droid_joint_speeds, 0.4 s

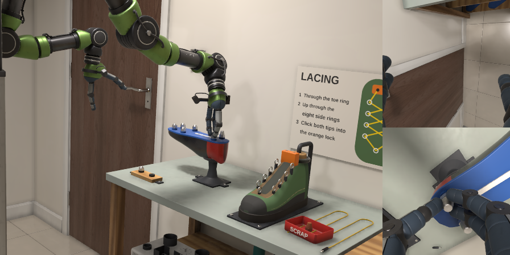R joints -14 32 47 -34 -99 -61, 612 -148 967, 1 2 -100, 24 97 2, 4, tips 0 -12 144, 12 9 145, -12 10 145. L joints 9 -24 126 0 -110 0, 362 264 1037, 53 8 -85, -84 -13 -53, 126, tips 0 75 145, 12 -74 147, -12 -74 147. Torso joints 845. Base. Camera -214 -1496 1287, 47 86 -19, 88 -47 6

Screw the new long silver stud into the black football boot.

[0.19, 0.28, -0.48, 1.07, -0.34, 1.90, 1.00, 0.000, 0.000, 0.000, 0.000, 0.000, 0.000, 0.000, 0.000, 0.000, 0.00, 0.00, 0.00, 0.00, 0.00, 0.00, 0.00, 0.000, 0.000, 0.000, 0.000, 0.000, 0.000, 0.000, 0.000, 0.000, 0.000, 0.000, 0.000, 0.000]
